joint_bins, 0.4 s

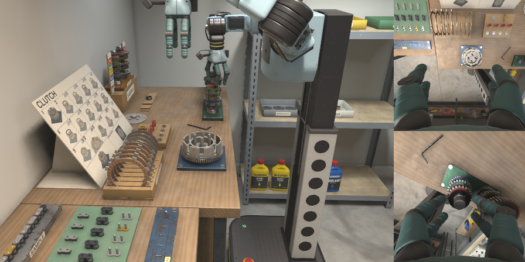R joints 83 43 -83 137 89 -96 155, 297 -102 158, -2 -2 -100, 47 -88 1, 46, tips 19 -31 131, 19 31 131, -19 30 131, -19 -30 131. L joints 144 69 -114 96 -68 115 -62, 404 380 386, 0 0 -100, 0 -100 0, 112, tips 19 66 131, 19 -66 131, -19 -66 131, -19 66 131. Torso joints 768. Base. Camera 313 1283 561, 5 -91 -42, -100 -5 0

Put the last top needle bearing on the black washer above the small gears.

142 134 150 124 154 118 120 86 128 130 128 128 126 128 128 126 128 128 130 128 128 128 128 128 128 128 128 255 128 128 128 128 128 128 128 128 128 128 128 128 128 128 128 128
